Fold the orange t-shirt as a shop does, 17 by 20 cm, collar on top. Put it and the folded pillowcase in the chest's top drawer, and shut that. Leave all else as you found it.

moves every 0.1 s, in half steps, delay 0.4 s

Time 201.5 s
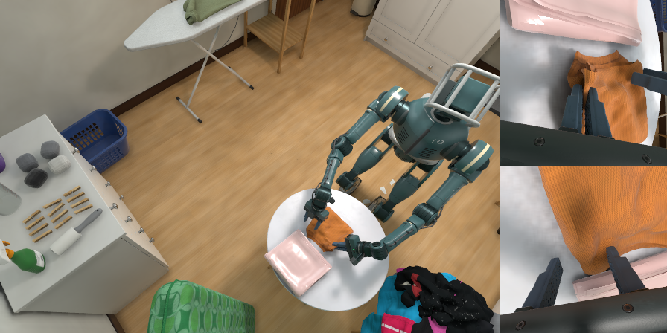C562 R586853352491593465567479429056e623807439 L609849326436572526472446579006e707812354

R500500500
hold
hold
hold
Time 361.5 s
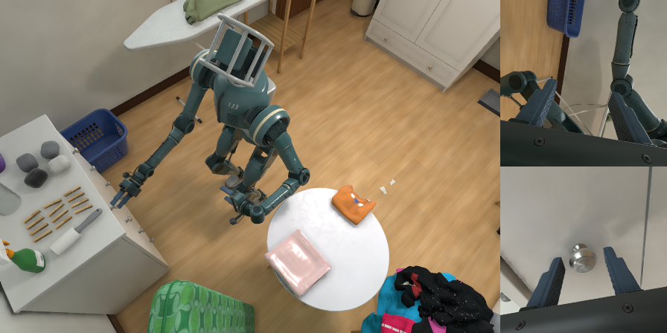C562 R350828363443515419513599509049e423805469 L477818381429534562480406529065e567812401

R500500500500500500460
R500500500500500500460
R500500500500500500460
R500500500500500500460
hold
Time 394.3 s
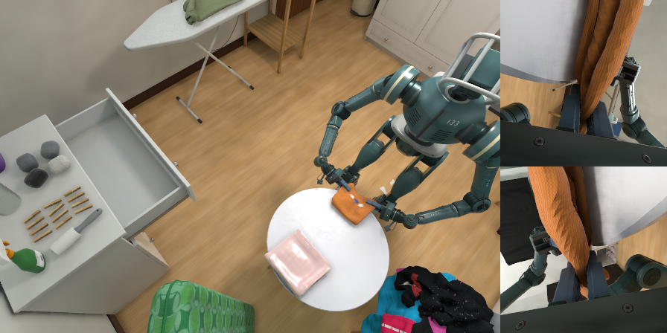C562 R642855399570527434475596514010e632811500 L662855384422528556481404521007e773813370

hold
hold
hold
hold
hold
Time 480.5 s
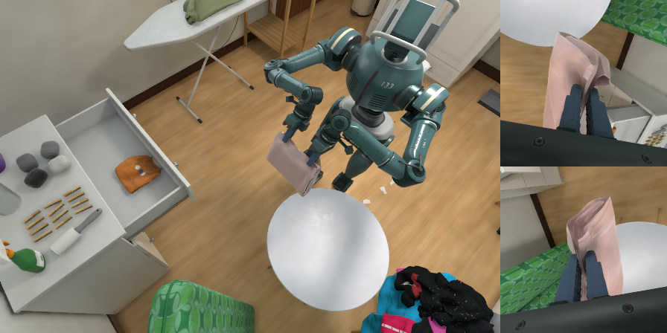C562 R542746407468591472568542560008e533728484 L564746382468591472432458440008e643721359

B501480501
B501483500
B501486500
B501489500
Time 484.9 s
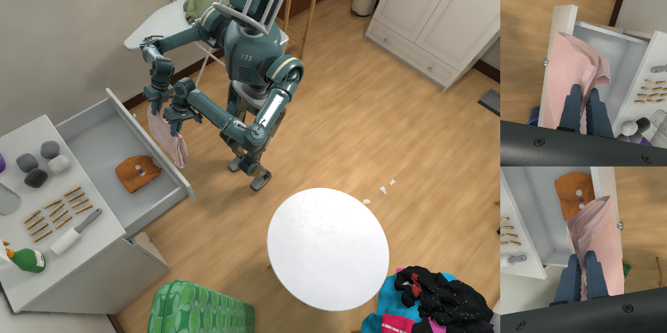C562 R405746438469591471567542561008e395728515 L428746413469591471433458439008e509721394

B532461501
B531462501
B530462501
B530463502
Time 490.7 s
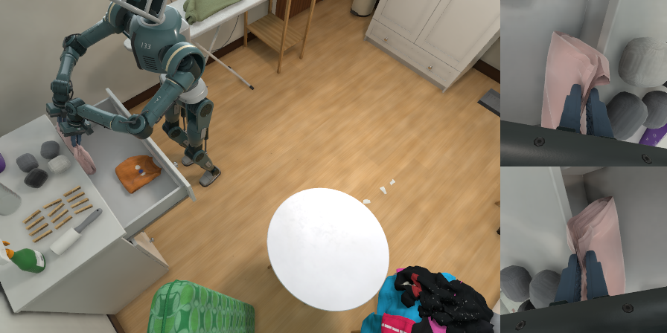C562 R283791450466588468565547560008e292749542 L306791425466588468435453441008e396742418

hold
hold
hold
hold
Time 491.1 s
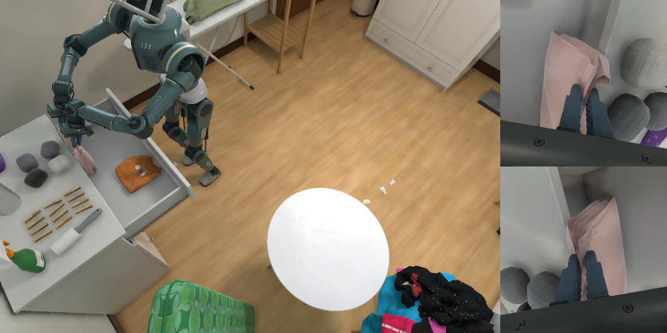C562 R284792450465588468566547559008e292750542 L306792425466588468434453441008e396742419

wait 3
R500508502 L502508502
R503516504 L505516505
R510524511 L512524510
R517526516 L517524516
R524526522e499508518 L524524520
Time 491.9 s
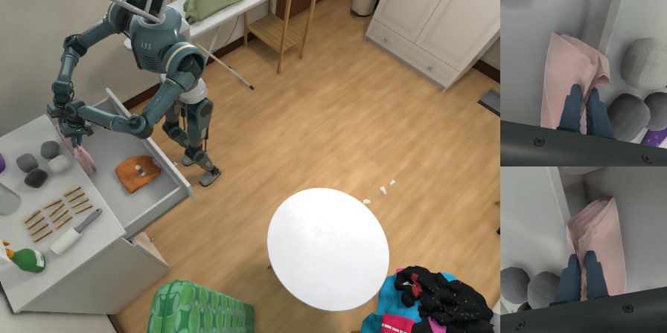C562 R283792450465588468565547559008e292750542 L306792425466588468435453441008e395742419

R526520524 L526520522
R529518526 L528518524e515508493
R530520525 L529518526502500500500e515506493
R529518526502500498500 L529520526
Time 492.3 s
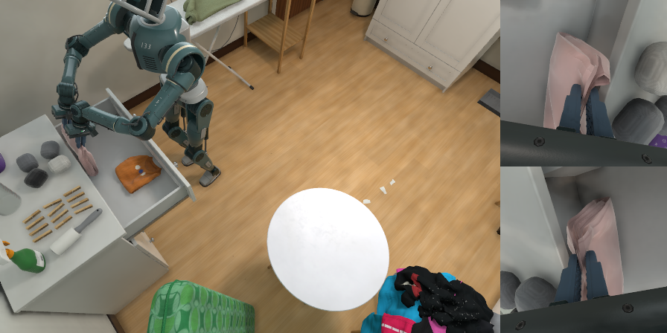C562 R285796452465588468566547559008e293752544 L308796427466588468435453441008e397745419

R527518526 L529520526
R527520526502500498500 L528520524502500498500
R526522524504500497500 L526522524501500496500
R526526522506500497500 L524526522503500495500
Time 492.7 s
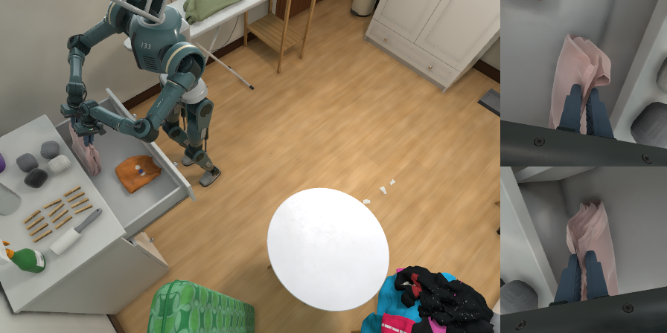C562 R292801458465588469566547559008e293754548 L314801433466589469434454440008e400747417

R524528522506500497500 L524528522503500495500
R524528522503498495500 L526528522505500495500
R524528522503498495500 L526528522505500495500
R524528522505500495500 L524528522503500495500
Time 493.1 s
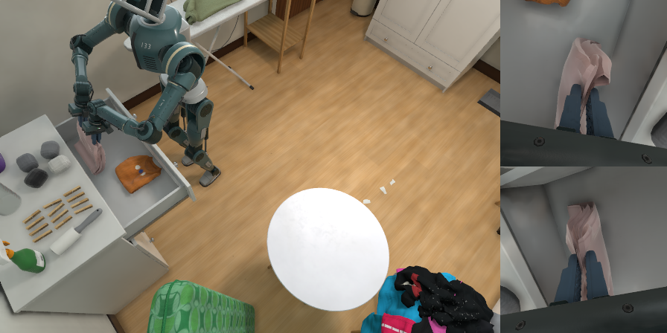C562 R297805463467589470567545560008e294756552 L319805437467589470434455440008e403750417

R526530522505500495500 L524528522503500495500
R524530520505500493500 L524530520505500495500
R522532521507500493500 L523532518507500493500e506510501
R521534519509500492500e503506504 L521534519509500490500e503508504
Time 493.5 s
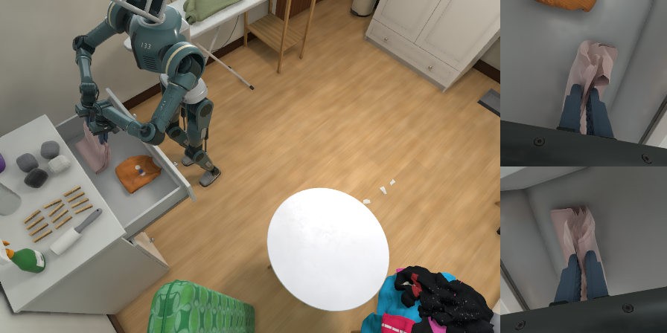C562 R303812468470592473568540562008e295759555 L325812443471592473432460438008e405754418

R521534519509500490500 L519532517509500490500
R517526516507500493500 L517528516507500493500
R512520512505500495500 L512520512505500495500
R507510505 L507510505
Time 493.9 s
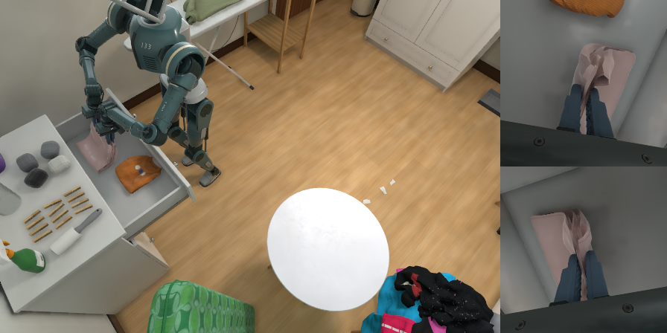C562 R308818473475594477570534563008e296762556 L330818447475594477430466437008e406757419

R502504502
L500500500
hold
hold
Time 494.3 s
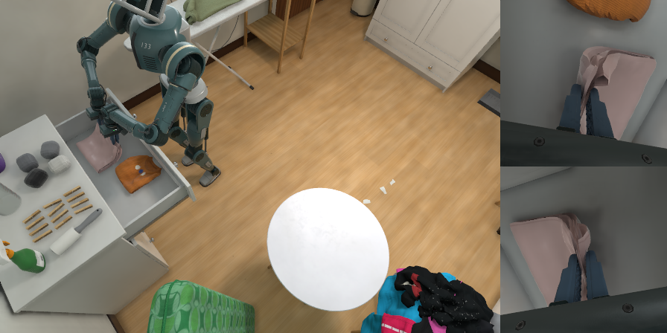C562 R311823475479596481571528564008e297763557 L333823450479596481429472436008e407759420

R502506502502498498500 L502506502502500498500
R505512503503498495500 L505514503503500495500
R507520507505500495500 L507522507505500495500
R508526509505500495500 L510526509505500493500
R510530509507500493500 L511528508505500493500
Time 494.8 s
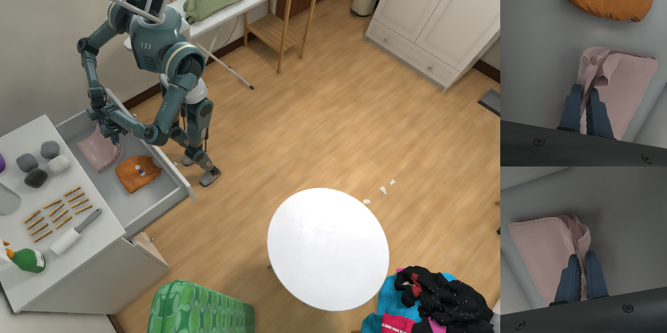C562 R311824476479596482571528564008e297763557 L333824450480596482429473435008e407759420

R510530509507500493500 L510528509507500493500
R507530507507500493500 L510530509507500493500
R505530507505500493500 L507530505505500493500
R505524505505500495500 L505524503505500495500
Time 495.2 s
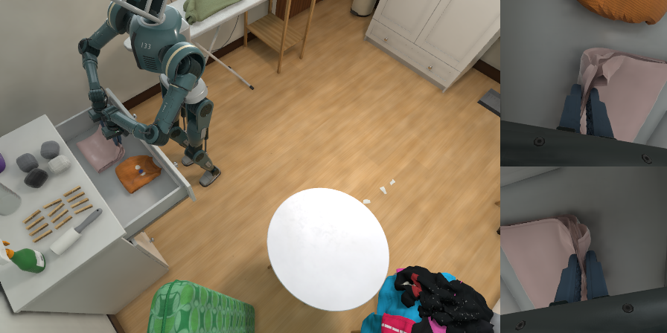C562 R313828477483597485572522566008e298765557 L335828451484598485428478435008e407761421

R505516503503500495500 L502518502503500495500
R500508502 L502510502502500498500
R498504500
hold
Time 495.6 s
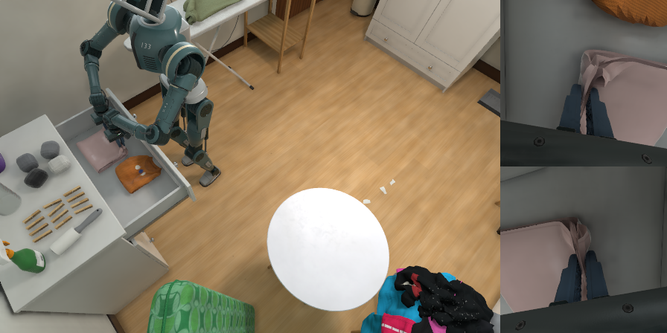C562 R314835478488599489573516566008e300767556 L337835453488599489427484434008e407763423

hold
hold
hold
hold
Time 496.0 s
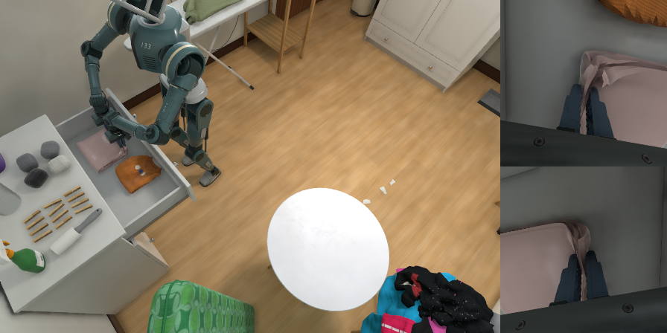C562 R315836479490599490574514566008e300767556 L337836453490599490427486434008e407764424

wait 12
R503500504504500497510 L502500502504500497510
R507498505505500495523 L507498505505500493523
R509496507507500493500 L509496507509500490500
R510494509509500490521 L510494509509500490521
R510492509510500488500 L510492509509500490500
R509486507510500488509 L508486509509500490508
R507472505 L505474505507500493500
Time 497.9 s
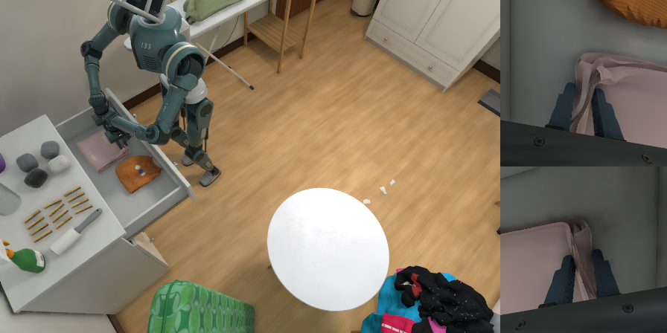C562 R316836479492599493574511566027e300767555 L338836454493599493426490433027e407764424

R505462503 L505464503
R503474504 L504474501
R500490502
Re495494497 L500500500
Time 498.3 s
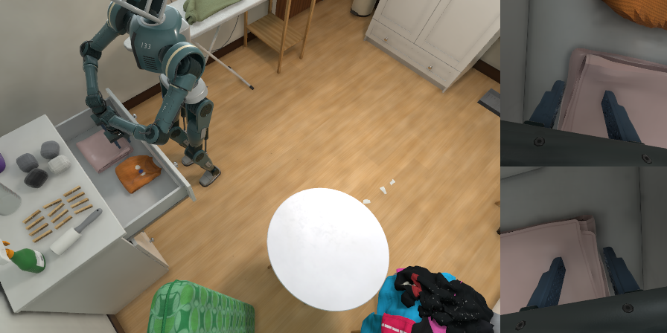C562 R317833481500600500574500567049e300767554 L340833456499600500426499433048e406764424

hold
hold
hold
hold
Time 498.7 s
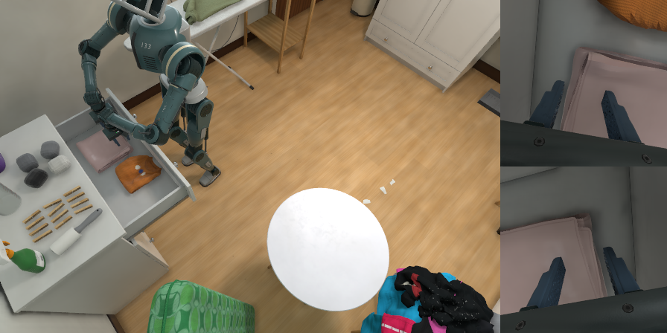C562 R318829482500600500574500567049e299765555 L340829456500600500426500433048e406762423

R500486498 L498486498e495486493
R498470498500500500497 L497470496e494480489
R495452497 L495450495
R495440497500498500500 L495440495500502500494
R494434501500488500500 L501434494500512500500
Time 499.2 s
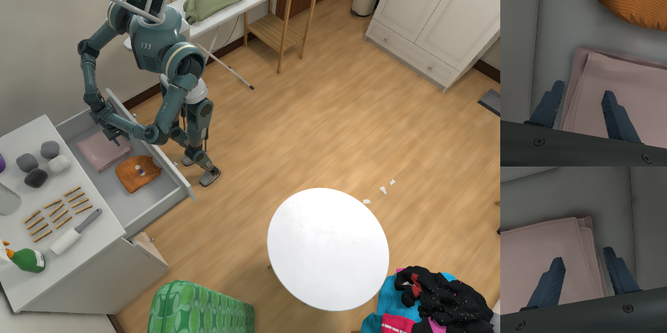C562 R318829482500600500574500567049e298764554 L340829456500600500426500433048e406762423

R493434507502478500500 L511436494500522500493
R494436513502472500500 L519436493500530500500
R494438513500470500504 L521438493500536498495
R494442515500468500500 L523442492500538498500
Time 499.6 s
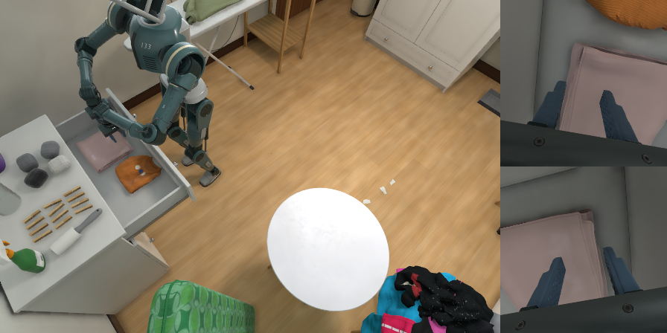C562 R317818481500600499573500568049e296761554 L339818455500600500425500434042e405757420

R497448517500470500500 L526448496500536500497
R499462520498472502500 L532464499500536502500
R504476522496476503500 L539480502501536504496
R506484523498478500500 L543490503503536504500
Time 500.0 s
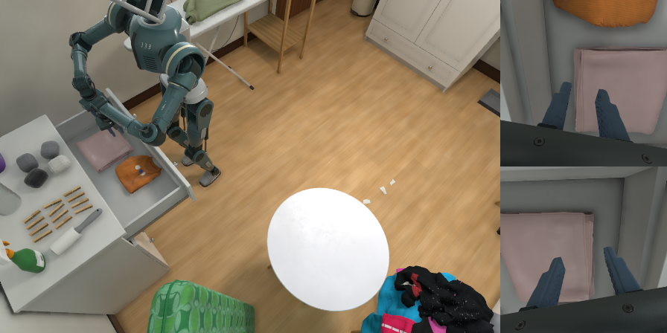C562 R316804483500600500558500582050e293755555 L343804453500600500411500453032e407751415

R506484523498478500504 L543490505503536504496
R504484524496478503500 L541490505501536504500
R504482524496478503505 L541488505501536504496
R504482524496478501500 L541490503501536504500
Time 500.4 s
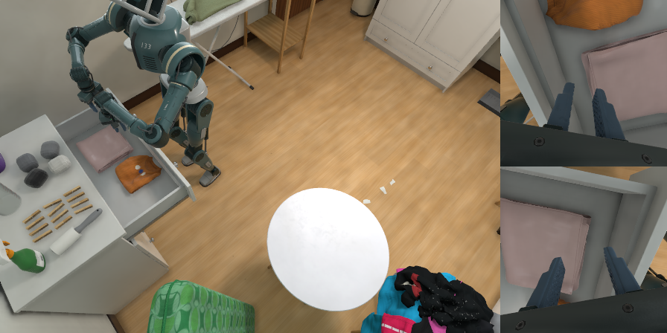C562 R316797488499600498540502591050e290750559 L351798453498600501402498479025e412746411

R506484521496478501500 L543492503501536504496
R506490521498480500500 L544498507501536504500
R503494520498482500503 L544506511501536504497
R503498520498484500500 L544512511499536506500
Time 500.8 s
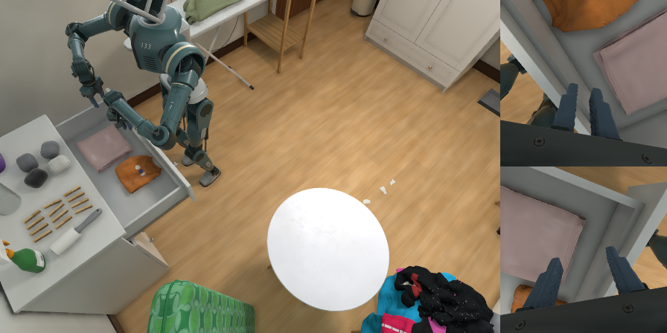C562 R317793493498600495525505597055e289748565 L360795454495600503400495505017e420744407

R503498520498484500500 L544512511499534506500
R503496520498486500500 L544510511499534506500
R503496520498486500504 L544512511499536506497
R503498520498486502500 L540518508497534507500
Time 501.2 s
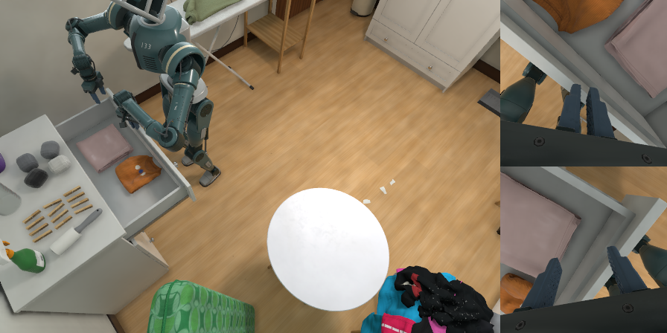C562 R317791497499600493511508599058e289746570 L369795456492600505406491531009e429743405

R503498520496484503503 L533528505495532507495
R501500520496486501500 L521546503495530509500e531506503
R501500518498488500500 L510558498495526509500
R500500514498490500500 L504552497495520507500
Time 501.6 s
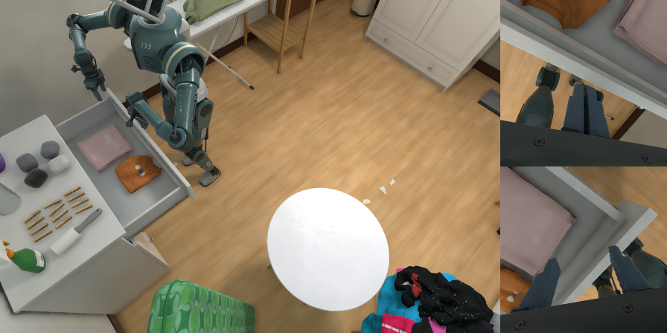C562 R318791502500600491500509600062e289744575 L378798458488599506417486555003e438743404

R502500510498492500500 L504538497495514505500
L502520500496508503500
hold
hold
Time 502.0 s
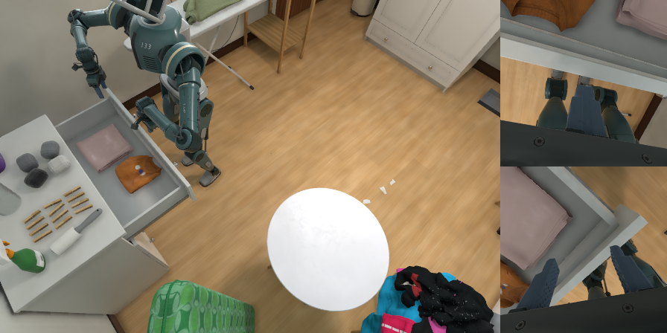C562 R319790506500599488490511599065e290742581 L382808458483598506431484571000e445745404

L500500500
L500500498
L495502497
L493502493498500502500
L490502491
